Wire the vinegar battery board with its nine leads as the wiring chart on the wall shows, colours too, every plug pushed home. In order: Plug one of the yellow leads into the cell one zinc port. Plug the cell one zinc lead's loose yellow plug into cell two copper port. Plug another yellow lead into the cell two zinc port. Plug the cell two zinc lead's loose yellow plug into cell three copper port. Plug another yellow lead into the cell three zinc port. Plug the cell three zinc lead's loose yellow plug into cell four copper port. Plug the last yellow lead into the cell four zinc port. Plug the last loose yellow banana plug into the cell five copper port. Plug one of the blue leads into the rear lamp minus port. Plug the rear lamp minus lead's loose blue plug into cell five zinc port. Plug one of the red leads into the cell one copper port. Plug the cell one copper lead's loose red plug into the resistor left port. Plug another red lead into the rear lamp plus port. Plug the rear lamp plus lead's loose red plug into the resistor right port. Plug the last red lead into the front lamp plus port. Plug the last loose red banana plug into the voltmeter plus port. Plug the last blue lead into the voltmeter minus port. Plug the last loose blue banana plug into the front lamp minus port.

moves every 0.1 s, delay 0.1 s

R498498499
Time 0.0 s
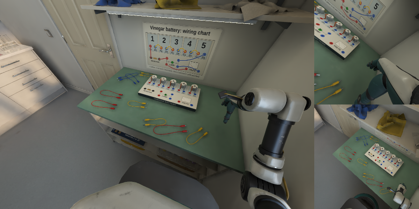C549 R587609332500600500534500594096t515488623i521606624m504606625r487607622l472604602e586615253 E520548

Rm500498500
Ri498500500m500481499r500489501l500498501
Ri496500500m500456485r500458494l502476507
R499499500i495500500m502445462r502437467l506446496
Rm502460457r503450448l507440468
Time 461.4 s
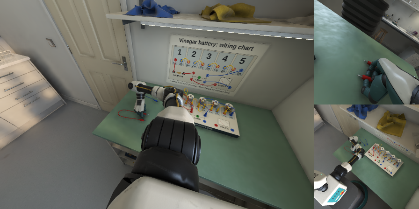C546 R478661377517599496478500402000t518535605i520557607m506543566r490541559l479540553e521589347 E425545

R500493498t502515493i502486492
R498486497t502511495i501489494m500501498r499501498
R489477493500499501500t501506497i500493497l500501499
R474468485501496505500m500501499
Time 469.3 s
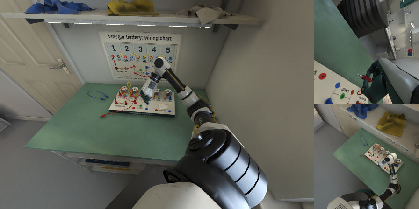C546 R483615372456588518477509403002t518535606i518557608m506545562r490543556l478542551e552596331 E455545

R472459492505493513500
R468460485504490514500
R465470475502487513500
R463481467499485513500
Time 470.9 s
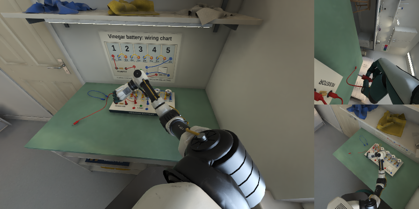C546 R432622378422556527466497406001t518535606i519556608m506545562r490543556l478542551e518609324 E455545

R535533510501500495500t501513494i502487492
R546521512501499495500t501508497i501491495
R545513509500498497500t501506497i501493496
R536511504500498498500
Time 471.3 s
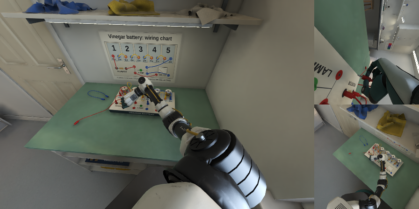C546 R444638383426561529464500407001t518535606i519557608m506545562r490543556l478542551e525610324 E455545

R524507502
R515505502
R509502502500499500500
R505500501
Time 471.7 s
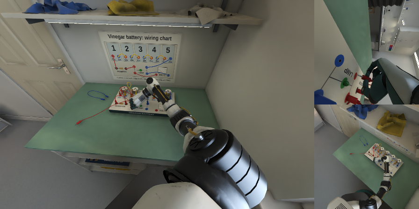C546 R455642385426562527466500406002t518534606i520557608m506545562r490543556l478542551e532609325 E455545

R502499500
hold
hold
hold
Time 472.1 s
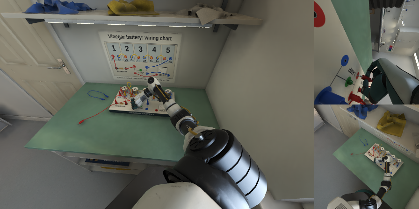C546 R457643385426562526467500406002t518534606i520557608m506545562r490543556l478542551e533609325 E455545

hold
hold
hold
hold
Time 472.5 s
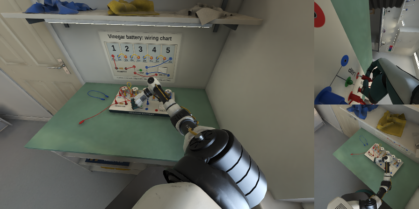C546 R457643385426562526467500406002t518534606i520557608m506545562r490543556l478542551e533609325 E455545

hold
hold
hold
R498498499
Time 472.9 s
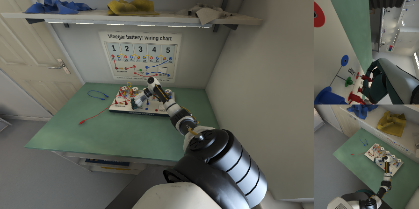C546 R457643385426562526467500406002t518534606i520557608m506545562r490543556l478542551e533609325 E455545

R495498500
R494499500
R495500499
R495500499
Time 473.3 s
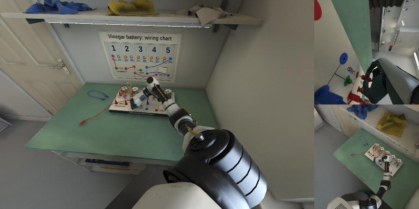C546 R455643386426562526467500406002t518534606i520557608m506545562r490543556l478542551e531608326 E455545

R495499498
R495500498
R495501498
R495500498
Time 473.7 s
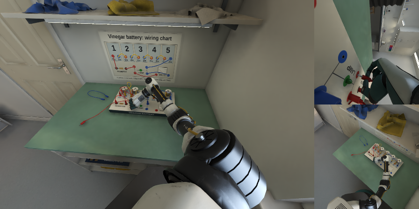C546 R453644386426562526467500406002t518534606i520557608m506545562r490543556l478542551e529608325 E455545

R495500498
R496500498
R496500498
R496499498
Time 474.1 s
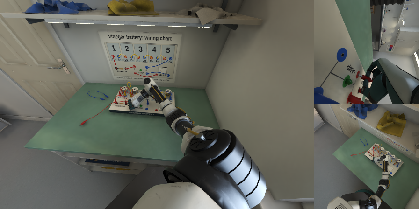C546 R451645385426562526467500406002t518534606i520557608m506545562r490543556l478542551e527609325 E455545

R496500498
R497502498
R499503498
R503500498
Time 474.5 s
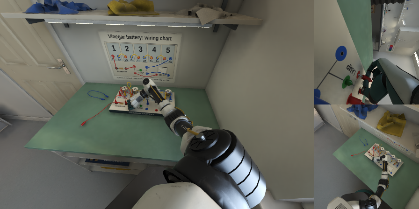C546 R450645385426562526467500406002t518534606i520556608m506545562r490543556l478542551e525609325 E455545

R506497498t503508497
R507496498t503509496i501491494
R507497498t503511495i501490493
R507497498t503513494i502488493
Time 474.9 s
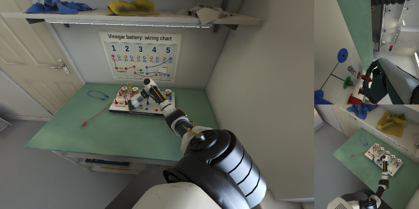C546 R451645385426562526467500406002t518534606i520556608m506545562r490543556l478542551e527609325 E455545

R508498498t503514493i502488492
R508499498t503516492i503487492
R507500498
R505500498
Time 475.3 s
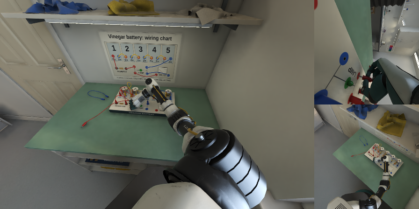C546 R454644385426562526467500406001t519535606i519556607m506545562r490543556l478542551e530609325 E455545

Ri503486491
hold
hold
hold
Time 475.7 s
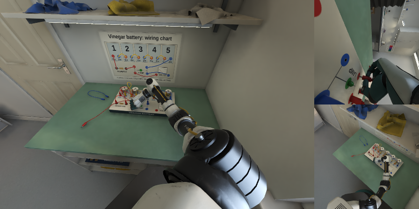C546 R455644385426561526467500406001t519535606i519557608m506545562r490543556l478542551e531609325 E455545

hold
R503503498t503521487i505481486
R503505498t503523485i505479484
R503507498t503524484i505478484
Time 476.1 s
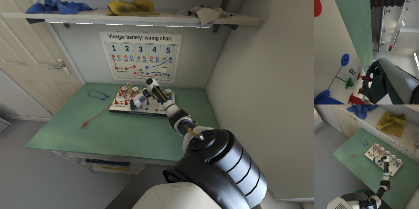C546 R455645385426561526467500406001t519535606i519557608m506545562r490543556l478542551e531609325 E455545

R503509499
R502510499
R502510498
R502513498t505523485
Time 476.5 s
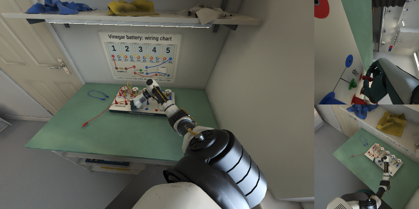C546 R455646385425561527467500406000t517536606i518557608m506545562r490543556l478542551e530609325 E455545

R502514498
R501513498t505523485
hold
R501511498
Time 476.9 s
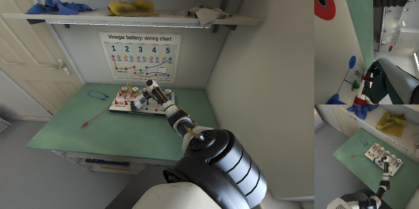C546 R455648386425561527467500406000t514536605i518557608m506545562r490543556l478542551e529609326 E455545

hold
hold
hold
hold
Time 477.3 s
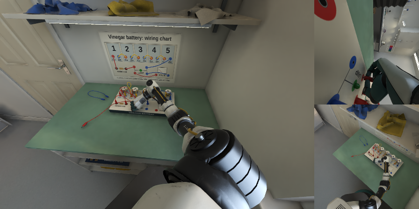C546 R455648386425561527467500406000t514536605i518557608m506545562r490543556l478542551e529609326 E455545

R501504498t505518490i504482488
R501498498t502506497i502493497
R500497498t500499500i500501500
R500497499t500496501i500503500
